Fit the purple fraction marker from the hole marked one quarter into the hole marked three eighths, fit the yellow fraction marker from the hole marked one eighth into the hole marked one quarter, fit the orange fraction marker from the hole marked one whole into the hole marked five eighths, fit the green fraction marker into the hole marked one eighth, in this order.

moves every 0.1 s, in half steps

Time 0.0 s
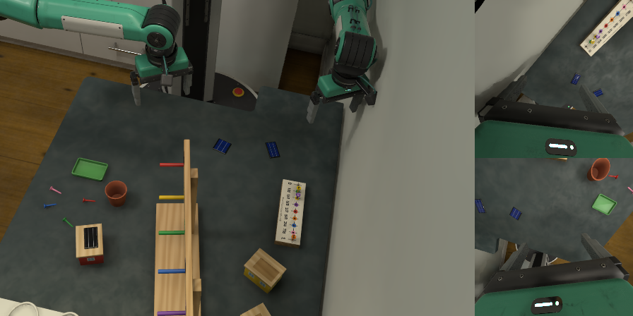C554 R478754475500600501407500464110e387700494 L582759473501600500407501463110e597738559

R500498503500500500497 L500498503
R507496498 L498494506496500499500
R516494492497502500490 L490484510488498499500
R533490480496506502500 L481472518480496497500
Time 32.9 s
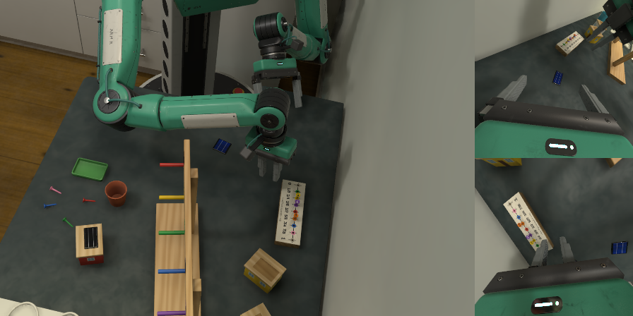C554 R543781442512598486414518549026e450756467 L555781495519559421410477462110e591810589

R424482568498534483500e401502506
R422480564499534482500e400500511
R417482557501534483500e402510522
R412484551502534481500e401516532
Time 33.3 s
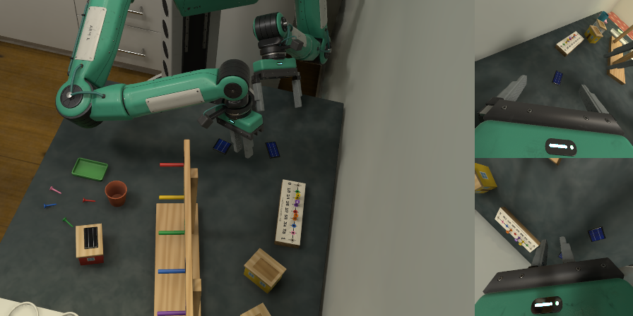C554 R527777455521596480432529568026e429757470 L554781495519559421410477462110e591810589

R408488540502532481500e395514540
R403488531502532481500
R401488516502532481500
R401490504503532480500
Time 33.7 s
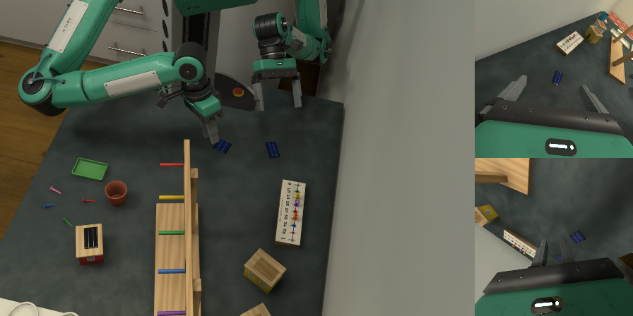C554 R506774461529592475455537582026e405758480 L554781495519559421410478462110e591810589

R399494492503532480500
R402496482503530480500e383470581
R404496471504530478500e388456585
R406498465504530478500
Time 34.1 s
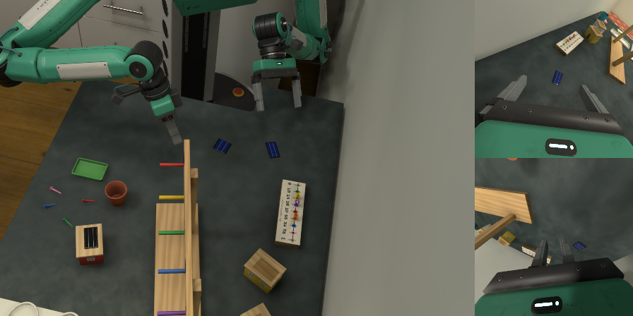C554 R485774457537588470481539590026e379751497 L554781495519559421410478462110e591810589

R409500457504530478500
R413502452504528478500
R414504448506528477500
R416504445507528475500
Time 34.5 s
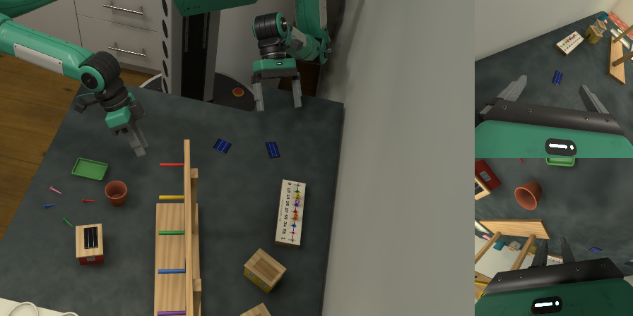C554 R468774448543583465505537593026e361729513 L554781495519559421410478462110e591810589

R420506443507528475500
R422510441507526475500
R421512438507526475500
R421514436510526475500
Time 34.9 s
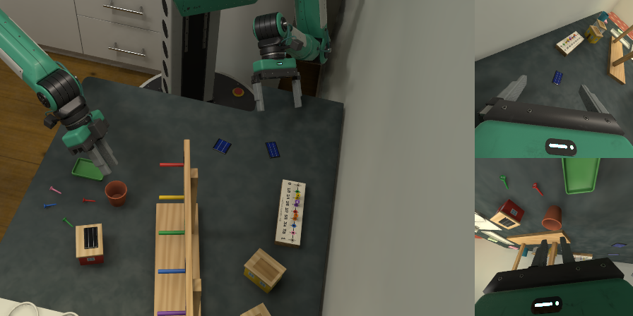C554 R451776435551576460530528591026e358708519 L554781495519559421410478462110e591810589

R424520438510526475500
R427528438511526473500
R432536441511524473500
R441544446510522475500
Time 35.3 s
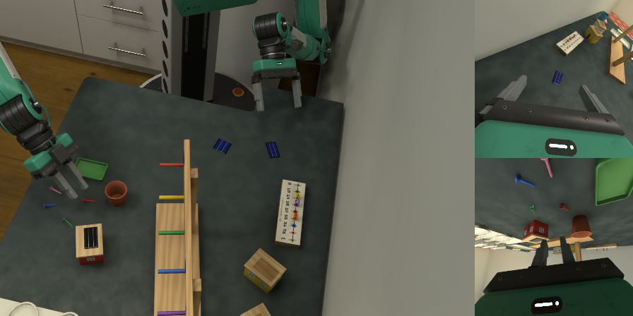C554 R433783420557568455553511584026e357710519 L554781495519559421410478462110e591810589

R455546460507518478500
R473546476506514482500
R487536490505508491500
R496526499502504497500
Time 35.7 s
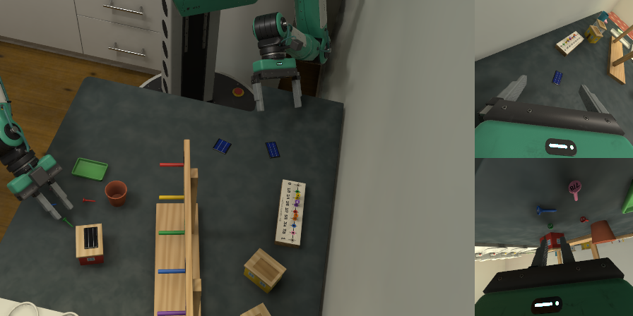C554 R426793413561563452562499578026e358719517 L554781495519559422410478462110e591810589

R499512502
hold
hold
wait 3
R503496502
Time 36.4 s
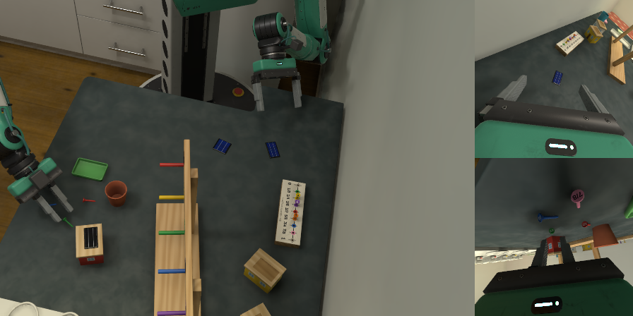C554 R425795413561563452562499578026e358720517 L554781495519559422410478462110e591810589

R503494502
hold
hold
R500498503
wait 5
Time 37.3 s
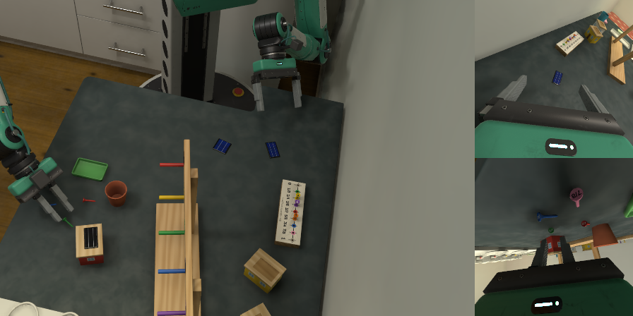C554 R426794413561563452562499578026e358720517 L554781495519559421410478462110e591810589

R500506503
R500514503
R499520502499500502500
R500520500
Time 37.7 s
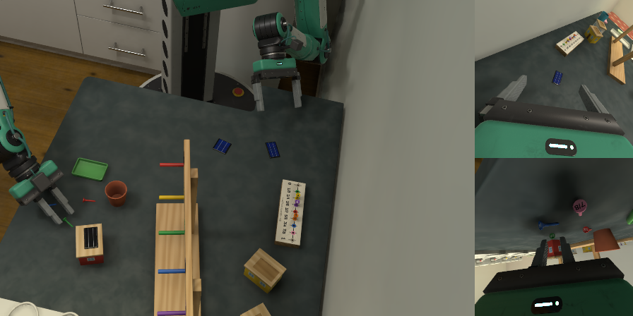C554 R425798413561563452562500578026e359722516 L554781495519559422410478462110e591810589

R500516500
R500508503
R500502503
hold
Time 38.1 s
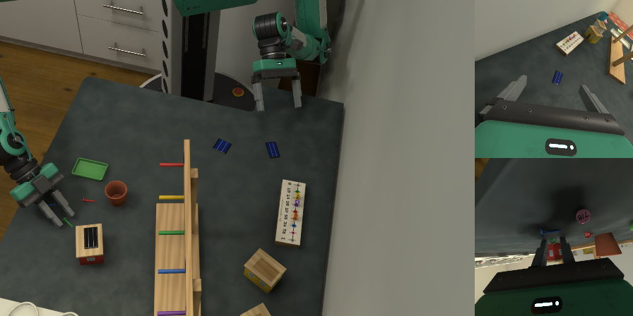C554 R425800413561563452562500578026e359723516 L554781495519559421410478462110e591810589

hold
R500500503500500500474
hold
hold
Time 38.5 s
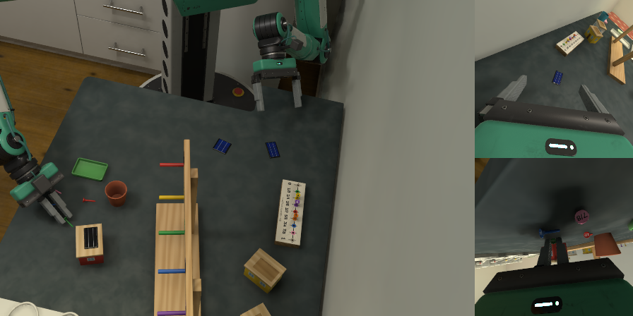C554 R425800413561563452562500578011e359723516 L554781495519559421410478462110e591810589

hold
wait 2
R502486501
R503470502499500502500
R510444510493494509500
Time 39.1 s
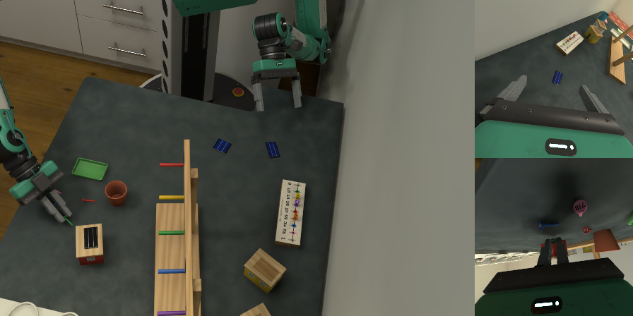C554 R426796413560563451562501578011e359722516 L554781494519559422410478462110e591810589

R518426519488488519500
R532424530483486525500
R543430539482482526500
R554440545481480528500
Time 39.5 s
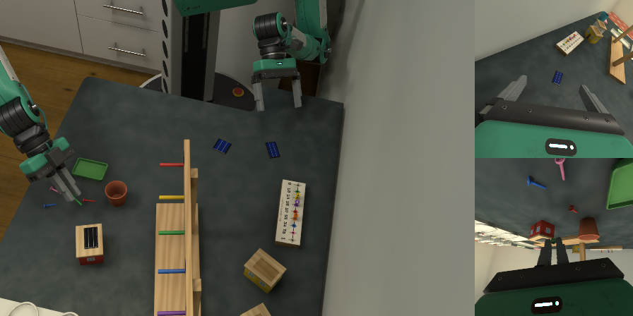C554 R433781420554568450550522584011e357709519 L554781495519559421410478462110e591810589

R559450548482482529500
R565460550483482528500
R569468551483480528500
R573474552485478529500
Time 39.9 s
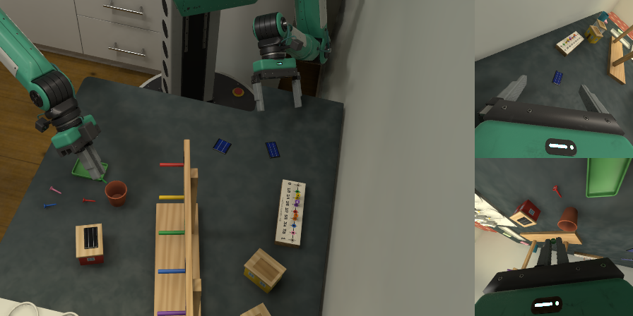C554 R445774429547572449534539586011e358704520 L554781495519559421410478462110e591810589

R574478548485478529500
R577482545485480529500
R579488542485480529500e525636461
R580492537485478529500
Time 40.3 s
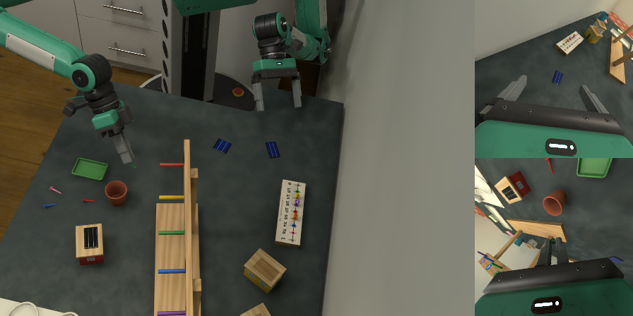C554 R463771440539576447507554584011e360725514 L554781495519559422410478462110e591810589

R584494535487478530500
R587498532489478530500
R590496527489478530500
R590500522491478531500
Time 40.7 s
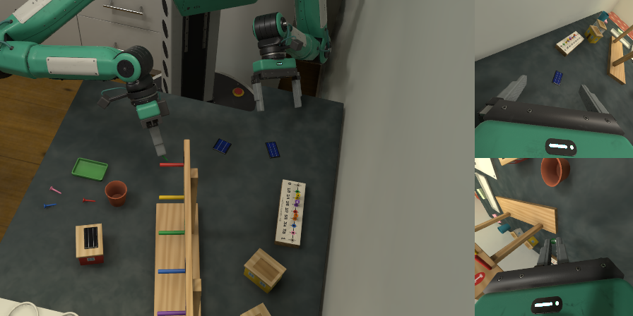C554 R482770445530579447481560578011e377751500 L554781495519559422410478462110e591810589

R589502519491478531500
R590504515492476529500
R590506512492476529500
R589506506492476529500
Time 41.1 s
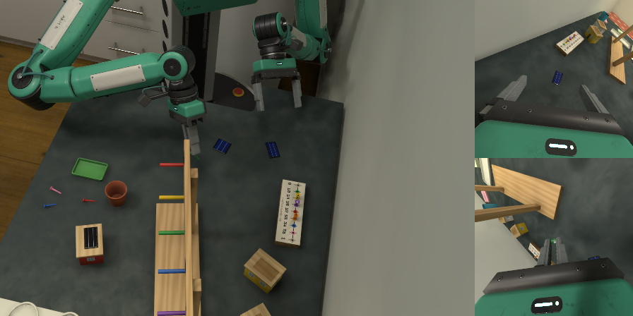C554 R501772448522582447454557568011e401761484 L554781495519559422410478462110e591810589

R590506505495476529500e606492438
R592508503495476529500e595458434
R591510500495474529500e592442437
R589510496498474529500e592438445
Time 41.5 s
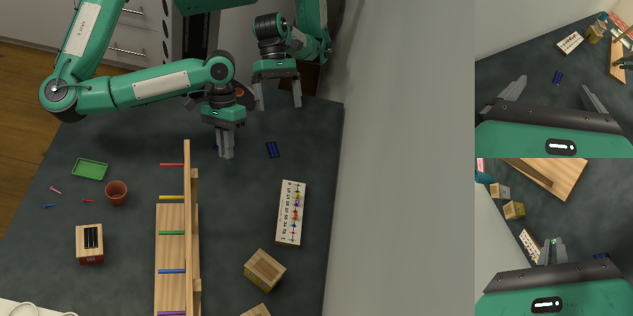C554 R520775447513584447431546556011e422754470 L554781495519559422410478462110e591810589

R589512496498474529500e595436453
R589512493498474529500e598440462
R586514491499474527500e597460477
R586516491501474528500
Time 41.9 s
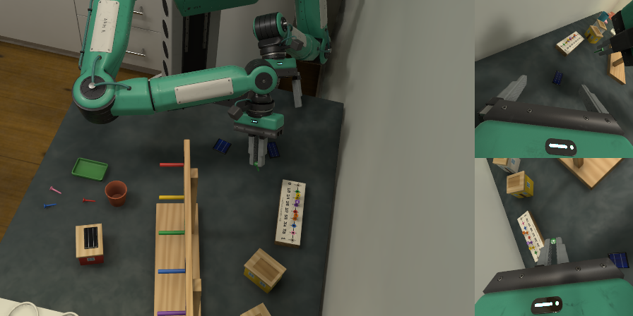C554 R537777445506585448415532543011e443742462 L555781495519559421410478462110e591810589

R586518491501476528500
R586520491501476528500
R584522490502474527500
R576526491503474525500
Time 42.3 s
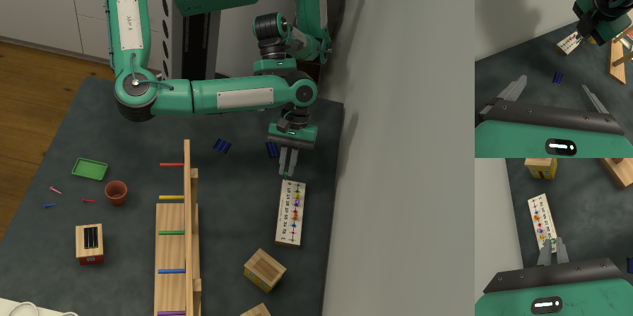C554 R555782443497586449404512526011e465738462 L555781495519559422410478462110e591810589

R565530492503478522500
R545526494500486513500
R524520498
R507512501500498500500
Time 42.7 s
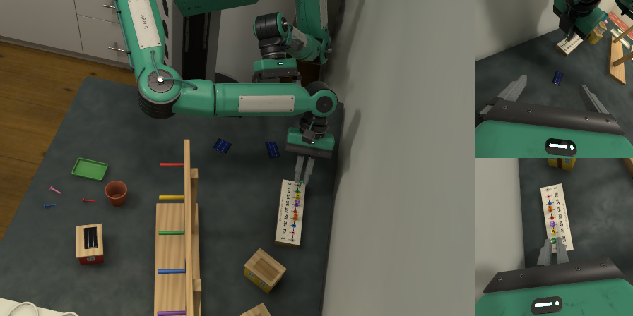C554 R566789441493586449401501515011e477737465 L555781495519559421410477462110e591810589

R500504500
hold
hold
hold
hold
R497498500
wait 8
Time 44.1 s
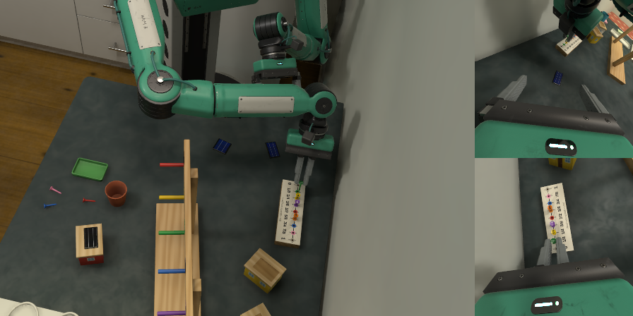C554 R566789441493586449401501515011e477738465 L555781495519559421410477462110e591810589

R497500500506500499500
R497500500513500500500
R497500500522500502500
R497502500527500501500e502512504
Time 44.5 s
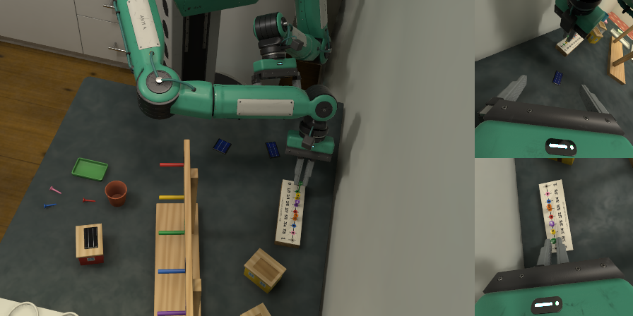C554 R566789441493590457401499515011e477738465 L555781495519559421410477462110e591810589

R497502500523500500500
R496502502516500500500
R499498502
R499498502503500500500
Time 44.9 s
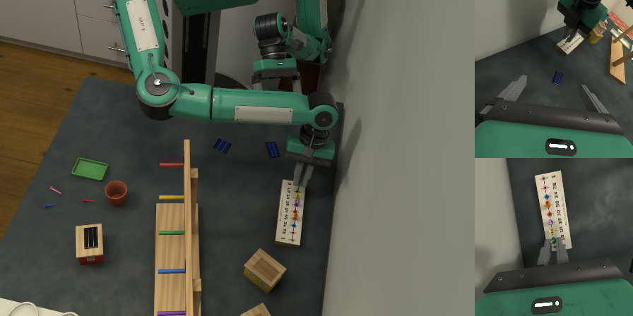C554 R565790441493595469401497515011e477739465 L555781495519559421410477462110e591810589

hold
R499498502
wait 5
R499502502
R500506503
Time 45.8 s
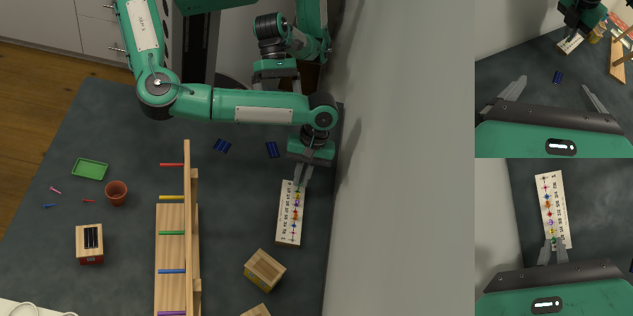C554 R565790441493595469401497515011e477739465 L555781495519559421410477462110e591810589

R500508503
R499508502
R499506502
R499504502
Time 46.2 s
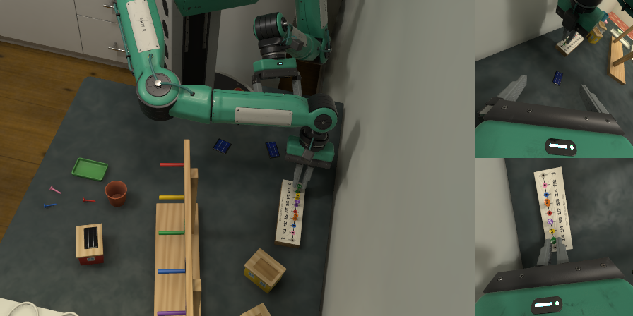C554 R566792441493595469401497515011e477740466 L555781495519559421410477462110e591810589

R499502502
hold
hold
hold
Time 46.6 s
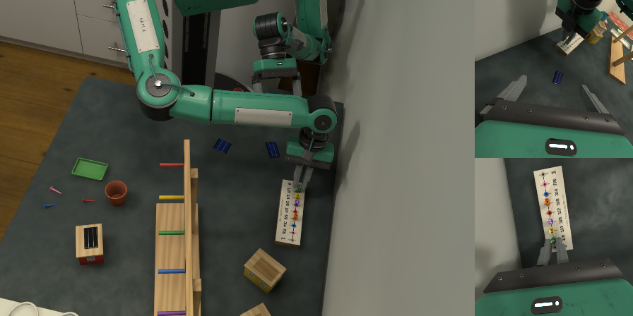C554 R566793441493595469401497515011e477741466 L555781495519559421410477462110e591810589

hold
R499502502
R499508502
R499510502
